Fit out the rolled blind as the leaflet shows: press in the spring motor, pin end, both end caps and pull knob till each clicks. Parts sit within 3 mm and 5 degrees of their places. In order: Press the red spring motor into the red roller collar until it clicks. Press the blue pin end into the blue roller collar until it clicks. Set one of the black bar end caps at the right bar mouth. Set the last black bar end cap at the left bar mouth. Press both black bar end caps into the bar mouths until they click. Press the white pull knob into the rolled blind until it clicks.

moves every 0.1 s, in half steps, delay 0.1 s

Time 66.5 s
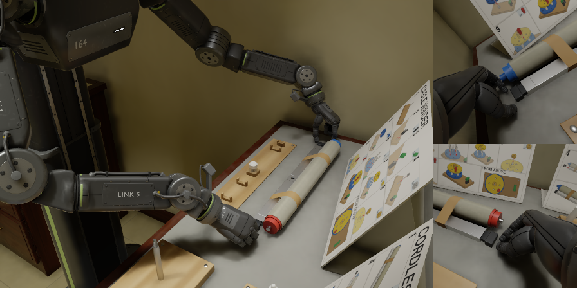C531 R512656417530585544583500444000t513531604i513548606m505537562r492534555l482533550e411595391 L576656512487597482417500556017t513481605i513441605m506463558r491466552l482467546e494589546

Lt499494500i500505500m499500505r500501504l500500505
hold
Lt500494500i500505500
Lt500494500i500505500m500500501
Lt500494500i500505500
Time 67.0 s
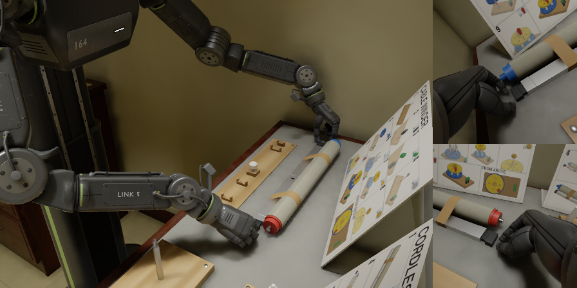C531 R512656417530585544583500444000t513531604i513548606m505537562r492534555l482533550e411595391 L576655512487597482417500556009t513476605i513445606m505463562r491467555l482467550e494589546

Lt499494500i500506500
Lt500493498i501506498
Lt501482493i503517493m500500498r500499498l501500498
R500500503 L495498496t500499500i500501500m501500500r501500500l501500500
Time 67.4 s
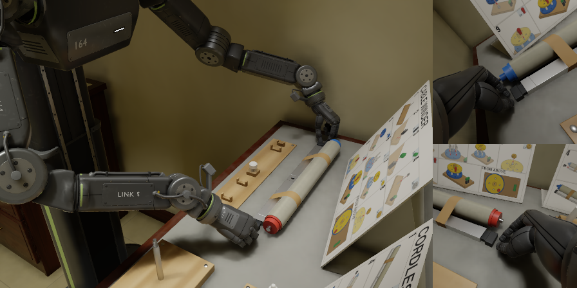C531 R512656417530585544583500444000t513531604i513548606m505537562r492534555l482533550e411595391 L576656512487598482417500556000t513468604i514454604m505463562r491467555l482467550e494589546

R504502508500502500500 L493498492m500500501r500500501
R507502513 L490498487m500500501r500500501
R511502519t500499500 L488500486
R512504520 L488500483
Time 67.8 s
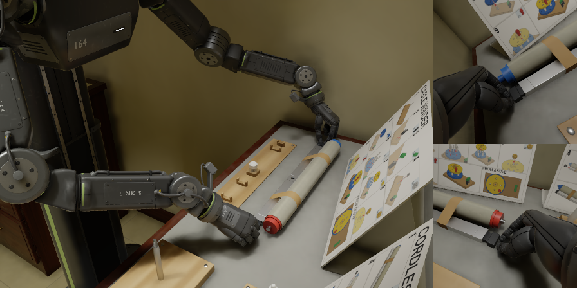C531 R513656418530585544583500444000t512531604i513548606m505537562r492534555l482533550e411596392 L575655511488598482417500556000t513469605i514453605m505464562r492466555l482467550e494589546

R512506520 L488500483
R512506520 L488502483
R511508522 L488502483
R511508522i500501500 L488502483
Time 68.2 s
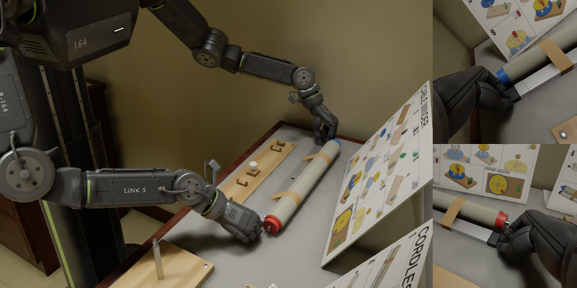C531 R515656420530585543582500443000t512532604i513547606m505537562r492534555l482533550e413597394 L574655509488598482417500555000t511468605i513452605m505464562r492466555l482467550e492590546

Rt500498501 L490502484499502502500t502501500
R507508516 L493502489
R501504508 L499502494t503502500
R497502500 L502500501
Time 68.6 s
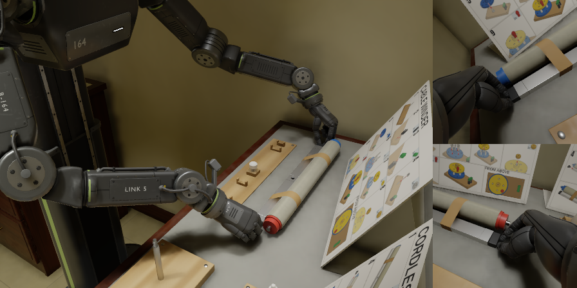C531 R515656420530585543582500443000t512532604i513548605m505537562r492534555l482533550e413597395 L574655509488598482417500555000t511468604i513451606m505463562r492466555l482467550e492591546

R492502494 L507500508
R492502491t500498502 L507498511t503501500
hold
R494500495t499497501i500501500 L501498506
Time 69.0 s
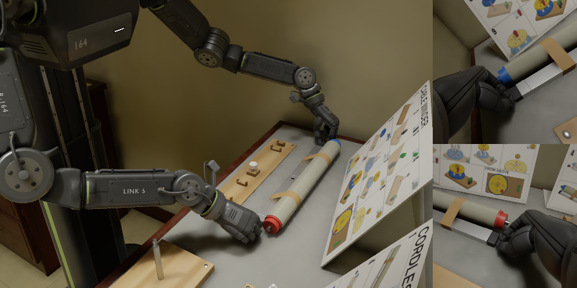C531 R514656420530585544583500444000t515532605i514547605m505537562r492534555l482533550e412597394 L575656510487597481417500556000t514470604i514453605m505463562r492466555l482467550e493590545

Lt499497499i500504499
Rt497497500 Lt500491497i502509497m500500498r500500498l500500498
Lt500485495i503514494m500500497
R496498499t496495500i499503500 L496494502t499506501i499492501m500500501r500500501l500500501
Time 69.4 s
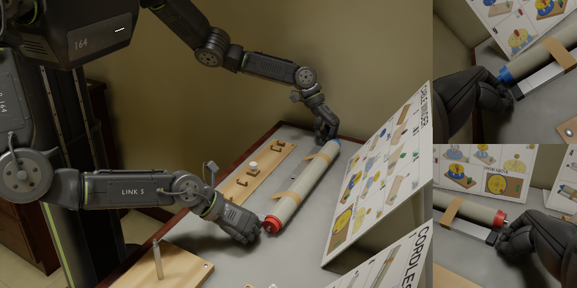C531 R514656419530585544583500444000t515531605i514548605m505537562r492534555l482533550e412597393 L575656511487597482417500556000t514465603i515457604m505463561r492466554l482467549e494590545

R493488499t496488500i498509499 L492472507t499513502i498486502m500500502l500500501
R489476501t497481500i499513500 L484448510500502497500t499518501i497482501
R488464503t498478499i499515500 L467424509502508491500t499514500i498486500
R483456505498500499500t501490499 L449416503505516484500
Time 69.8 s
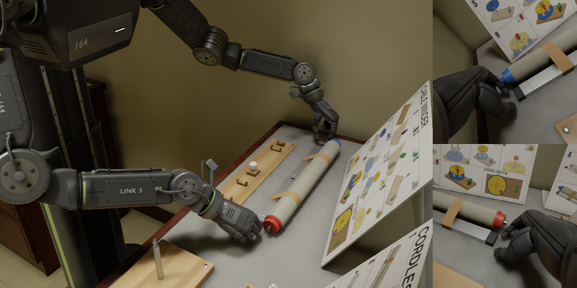C531 R513654420530585544583500444018t511517605i512558605m505537562r492534555l482533550e411596393 L574651512488598482417500556014t513479604i513442605m505463563r492466556l482467550e492590548

R480450509497500495500t501498500i500505500e477494484 L436430487508524478500t500504500
R474446513492500491500t501503500 L430452472511530473500
R472446513489500488500 L430474462511534470500
R472446516488500486500 L431488458512534469500
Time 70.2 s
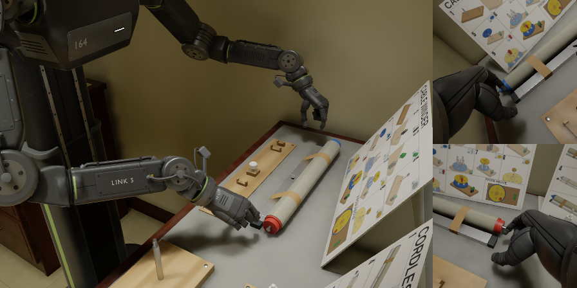C531 R510646421532585541582496444027t512512604i512566605m505537562r492534555l482533550e407596391 L565641510498599488425507566022t512485604i513437605m505463563r492466556l482467550e483589559

R475454516487502484500 L433494456511534468500
R475460518485502483500 L433496456511534468500
R475468518484502482500 L433496456511534468500
R478472518482500481500 L433496456512534469500
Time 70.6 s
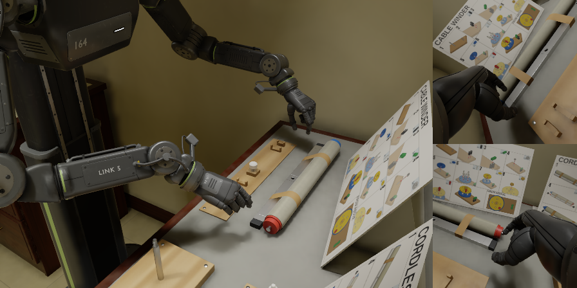C531 R506639423539585534581485444026t512513604i512566605m505537562r492534555l482533550e401597392 L555640503515599493441514580023t513485604i513437605m505463563r492466556l482467550e475590564

R479476517482500481500 L434498457512534469500
R481478518482502481500 L434498457512534469500
R481480518483502479500e469512526 L434500457512536469500
R479480517483502479500e469512526 L434500457513534467500
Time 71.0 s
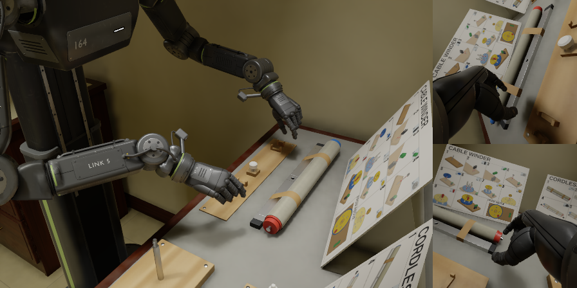C531 R503635426548584526579471446026t512513604i512566605m505537562r492534555l482533550e395599396 L546640497531595496460517590023t513485604i513437605m505463563r492466556l482467550e469590567

R479482517482500481500 L434500460513534467500
R479482517484502482500 L434500460512534466500
R481482518484502482500 L434498460511534468500
R481482518484502482500 L434500460511534468500
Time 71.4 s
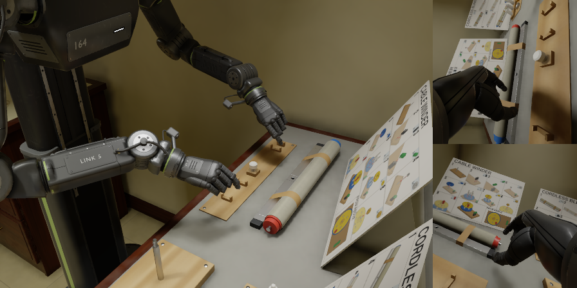C531 R501632428557580518575458449026t512513604i512566605m505537562r492534555l482533550e390601400 L536639490547588495481515597023t513485604i513437605m505463563r492466556l482467550e463591568

R481482518482502481500 L436500459512534469500
R482484516482502481500 L436500459512534469500
R482484516482502481500 L434502460512534469500
R482484516484500482500 L434502460512534469500
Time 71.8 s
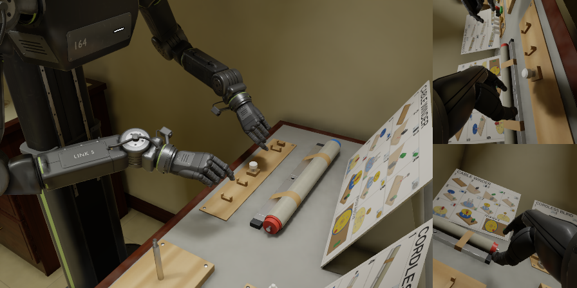C531 R498629431565575509569446452026t512513604i512566605m505537562r492534555l482533550e385603405 L526639483561579491502510599023t513485604i513437605m505463563r492466556l482467550e459591569

R482484516484500482500 L440508462511532470500
R483484515485500483500 L448514469511528473500
R487488510 L463514478507520482500
hold
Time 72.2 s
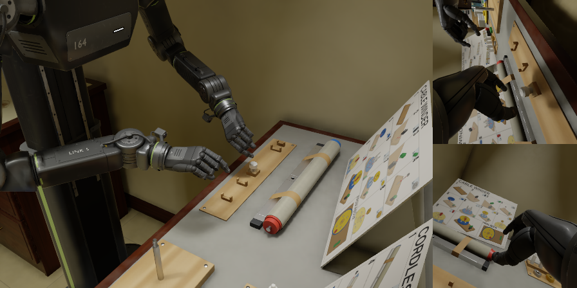C531 R496626433572569503563435458026t512513604i512566605m505537562r492534555l482533550e381603410 L517640478571569484520501598023t513485604i513437605m505463563r492466556l482467550e456591569

hold
hold
hold
hold
hold
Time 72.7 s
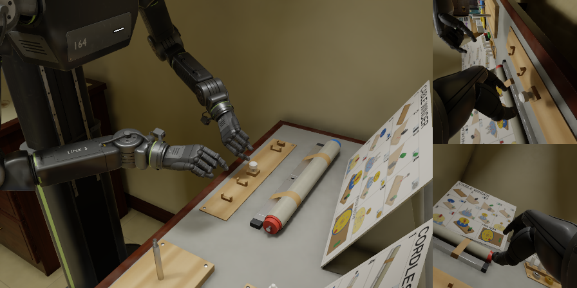C531 R495626434573568502562434458026t512513604i512566605m505537562r492534555l482533550e380603411 L516641477572567482524500597023t513485604i513437605m505463563r492466556l482467550e456592569

L507518498
L512538497501498498500
L517550495
L514548496
L510532498
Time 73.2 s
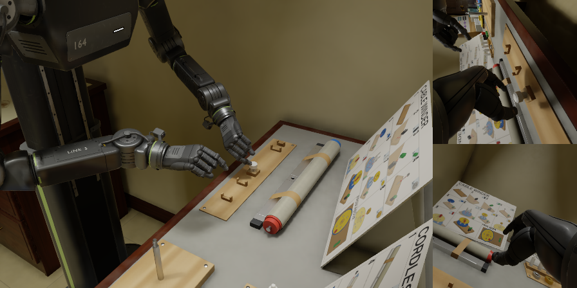C531 R495626434573568502562434458026t512513604i512566605m505537562r492534555l482533550e380603411 L518646476572567483523500597023t513485604i513437605m505463563r492466556l482467550e457593567

hold
R497500500498500499500
hold
hold
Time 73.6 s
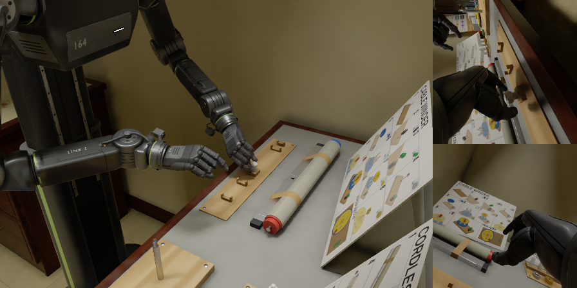C531 R495626433573568502562434458026t512513604i512566605m505537562r492534555l482533550e380603411 L519650476573567483523500597023t513485604i513437605m505463563r492466556l482467550e458594565

hold
R500498500
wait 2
Lt500495500i500505500
hold
Lt500495500
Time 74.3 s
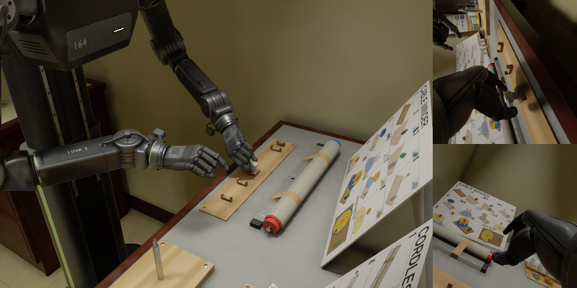C531 R495626433574568501562433459026t512513604i512566605m505537562r492534555l482533550e381604411 L519650476573567483523500597021t513484604i512438605m505463563r492466556l482467550e458594565

Lt500496500i500505500
Lt500497500
Lt500497500i500505500
Lt500496500i500505500
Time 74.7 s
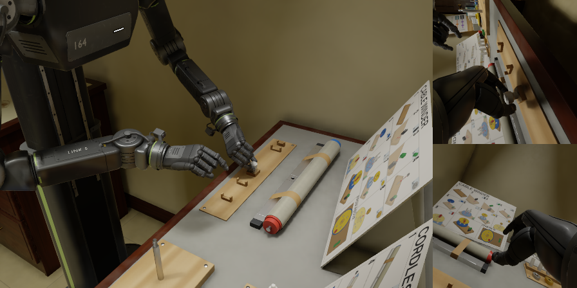C531 R495626433574568501562433459026t512513604i512566605m505537562r492534555l482533550e381604411 L519650476573567483523500597012t513479604i513444605m505463563r492466556l482467550e458594565

Lt500496500i500505500
Lt500498499i500503499
Lt501493498i502508497m500500498r500500498l500500499
Lt501487496i502513495m500500497l501500498
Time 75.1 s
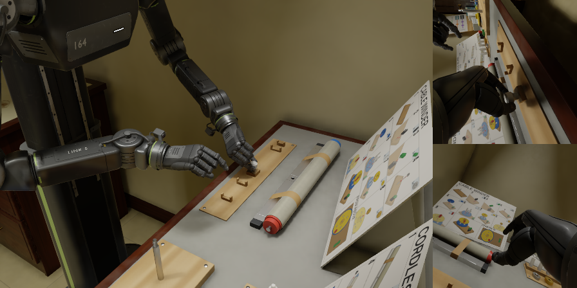C531 R495626433574568501562433459026t512513604i512566605m505537562r492534555l482533550e381604411 L519650476573567483523500597010t513477605i513446606m505463563r492466556l482467550e458594565

Lt501486496i502514495r500500497
L497496500t501486496m500500497l501500498
L497488500i502513496r500500498l500500498
L499474502m500500497r500500498l500500498
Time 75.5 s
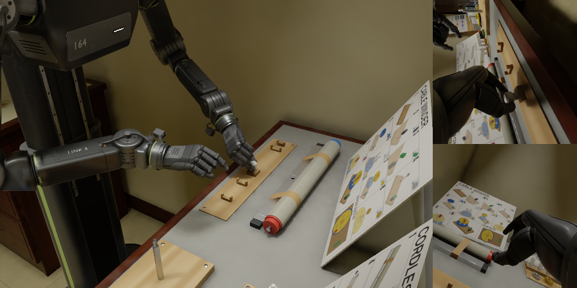C531 R495626433574568501562433459026t512513604i512566605m505537562r492534555l482533550e381604411 L519650476573567483523500597008t513476604i513447605m505463559r492466553l483467548e458594565

R497500500 L500458500r500500498l500500498e495494509
L520456491e516496500
L556468475m500500497r500500498l500499498e549502483
L594484460e588506463
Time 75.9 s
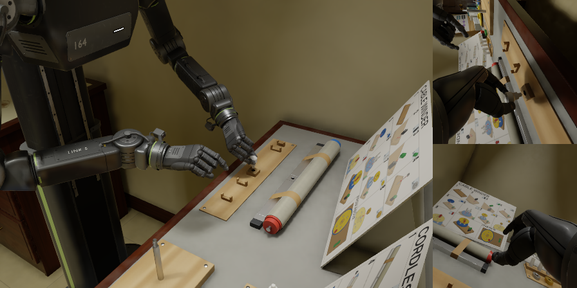C531 R495626434574568501562433459026t512513604i512566605m505537562r492534555l482533550e381603411 L519645476573567483523500597008t513476604i513447605m506463557r492466551l482467545e458593566

L620498450500502500500e612504449
L618506451m500499498r500499498l500499499
L597514459
L562516473
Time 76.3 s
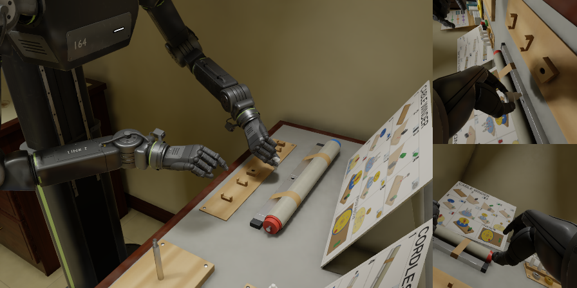C531 R495626434574568501562433459026t512513604i512566605m505537562r492534555l482533550e380603411 L536644469573567483523500597008t513476604i513447605m506463554r492466549l482466544e473594559

L530512485
hold
L501500498r499499499
hold
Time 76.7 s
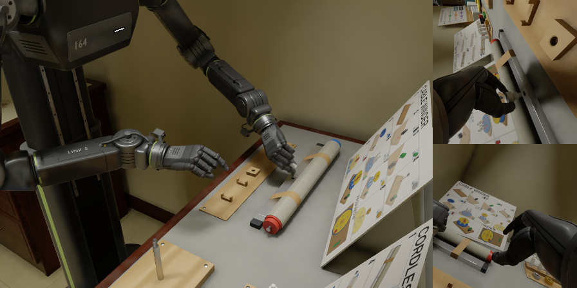C531 R495626434574568501562433459026t512513604i512566605m505537562r492534555l482533550e380603411 L544646465572567483524500597009t513476604i513447605m506462553r492466548l482465543e480594554

hold
L500502500502502501500
L501504498503502503500
L501508498505502504500
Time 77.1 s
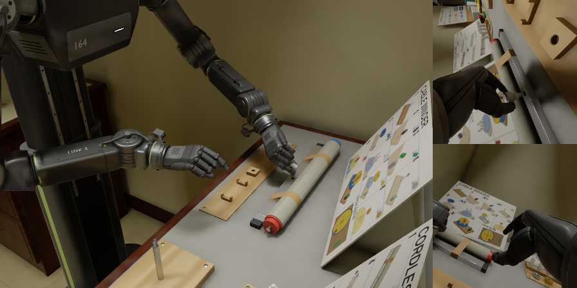C531 R495626433574568501562433459026t512513604i512566605m505537562r492534555l482533550e380603411 L544646465572567482524500597009t513476604i513447605m506462553r491465547l482465543e482593554

L500512497505502504500
L498514499
L498516499
L497512500
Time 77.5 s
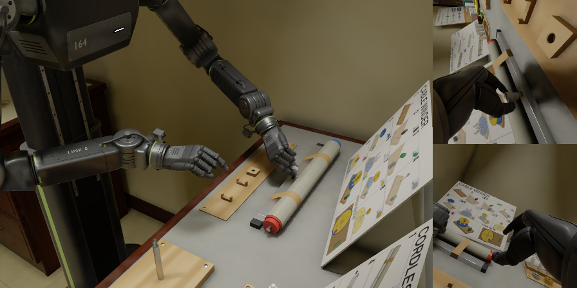C531 R495626433574568501562433459026t512513604i512566605m505537562r492534555l482533550e380603411 L545648465571569483525498597009t513476604i513447605m506462553r491465547l482465543e483593553

hold
hold
hold
Lt501489497i502510497r500499500
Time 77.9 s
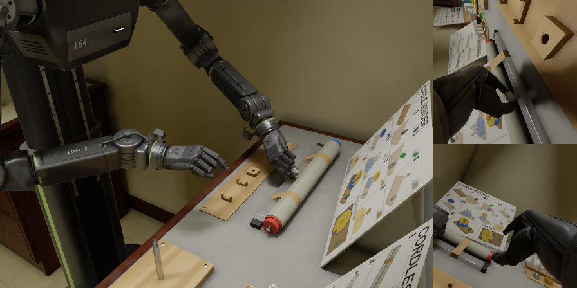C531 R495626434574568501562433459026t512513604i512566605m505537562r492534555l482533550e380603411 L545650465571569483525498597009t513476604i513447605m506462553r491465547l482465543e483593553

Lt500496499i500503499
Lt500501500i500499500r500501500
Lt500501500i500499500r500501500
Lt500502500i500499500
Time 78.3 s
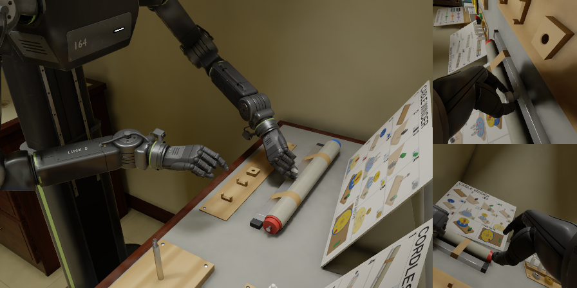C531 R495626434574568501562433459026t512513604i512566605m505537562r492534555l482533550e380603411 L545650465571569483525498597011t513477604i513446605m506462553r491465547l482465543e483593553

Lt500502500i500498500
Lt500504500i500497500
Lt500502500i500496500m500500501r500500501l500500501
Lm500501505l500501503
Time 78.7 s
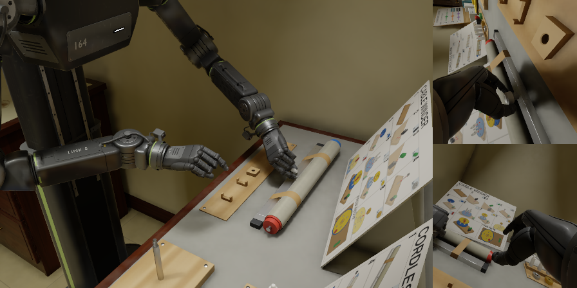C531 R495626434574568501562433459026t512513604i512566605m505537562r492534555l482533550e380603411 L545650465571569483525498597015t513480604i513443605m506462553r491465547l482465543e483593553

Lt500501500i500498500m500502506r500501505
L497496500m500501506r500501504l501502503
L499482502i500499500m500500505l501501503
L499468504r500500502l501501502
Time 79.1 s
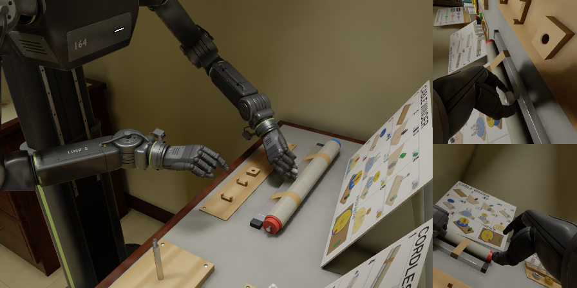C531 R495626434574568501562433459026t512513604i512566605m505537562r492534555l482533550e380603411 L545649465571569483525498597017t512481604i513440605m506464559r491466552l482467547e483593553

L500466516498500499500
L500474528495498496500r500500502l500500502
L501494534l500500501
L501508531495498496500r500500502l500500501
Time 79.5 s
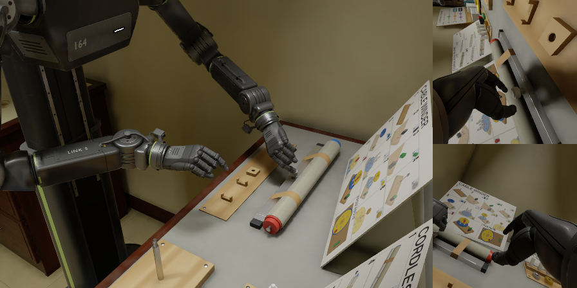C531 R495626434574568501562433459026t512513604i512566605m505537562r492534555l482533550e380603411 L545645468571568483524499597017t512482604i513440605m506464562r491466554l482468549e483591557

L502520520
L502524510
L503524503
L504526501
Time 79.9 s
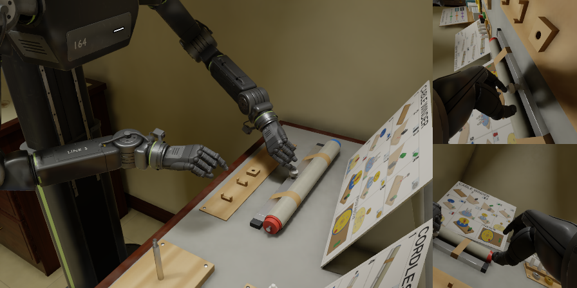C531 R495626434574568501562433459026t512513604i512566605m505537562r492534555l482533550e380603411 L545647470572566482524501597018t512482604i512439605m506463562r492466555l482468550e483590558

L503526500502500501500
L503524503i501501501
L500514503
L499502504
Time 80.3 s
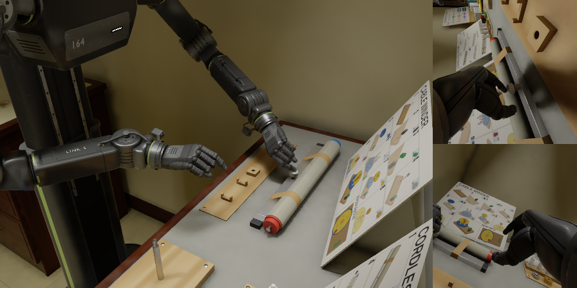C531 R495625434574567501562433459026t512513604i512566605m505537562r492534555l482533550e380603411 L545647470573565480524503597018t512482604i512439605m506463562r492466555l482468550e483590558

L497486503i502502501
L497474503
L497472500
Li500500499
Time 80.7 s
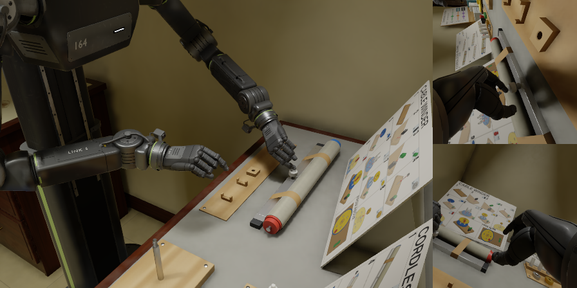C531 R496626433574568501562433459026t512513604i512566605m505537562r492534555l482533550e380604411 L545645471572567481524501597017t512482604i513441606m506463562r492466555l482468550e483590559

Li499499499
hold
L498498499
hold
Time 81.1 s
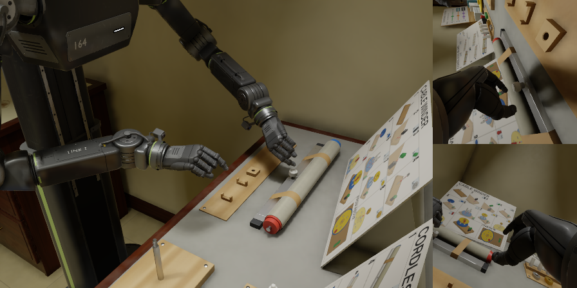C531 R495626434574568501562433459026t512513604i512566605m505537562r492534555l482533550e380603411 L545643471572567482524501597017t512482604i513440605m506463562r492466555l482468550e482589560

L497488500t500505500i500494500
L493468502
L478446505i500496500
L457426509e467494532
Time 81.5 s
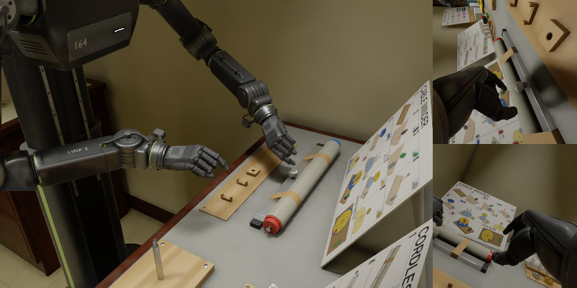C531 R495626434574568501562433459026t512513604i512566605m505537562r492534555l482533550e380603411 L545641471572567482524500597024t512485604i513435605m506463562r492466555l482468550e482589560

L436416516e453494542
L424412518e448490546
L424416521e451486542
L431426516e458486536
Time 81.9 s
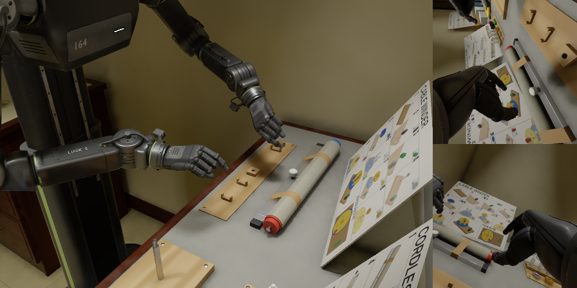C531 R495626434574568501562433459026t512513604i512566605m505537562r492534555l482533550e380604411 L535628473572567482524500597025t512486604i513435605m506463562r492466555l482468550e476588567

L449444513e469488526
L468466508e483494515
Le492498507
hold
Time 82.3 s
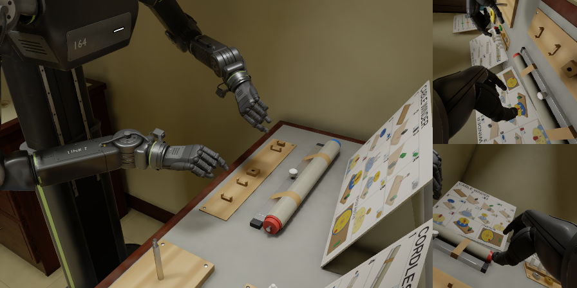C531 R495626434574568501562433459026t512513604i512566605m505537562r492534555l482533550e380603411 L527619475572567482524500597025t512486604i513435605m506463562r492466555l482468550e471586572

hold
hold
hold
hold
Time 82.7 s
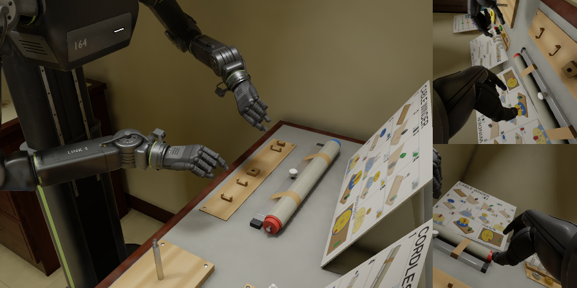C531 R495626434574568501562433459026t512513604i512566605m505537562r492534555l482533550e380604411 L527619475572567482524500597025t512486604i513435605m506463562r492466555l482468550e470586572

hold
hold
hold
hold
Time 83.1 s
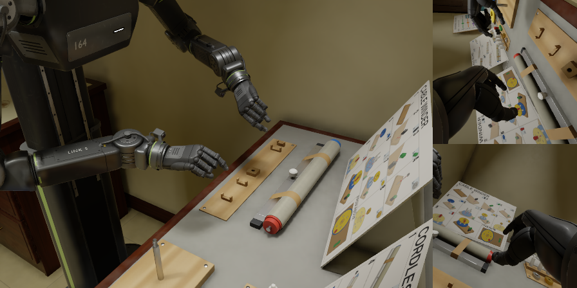C531 R495626434574568501562433459026t512513604i512566605m505537562r492534555l482533550e380604411 L527619475572567482524500597025t512486604i513435605m506463562r492466555l482468550e470586572

done
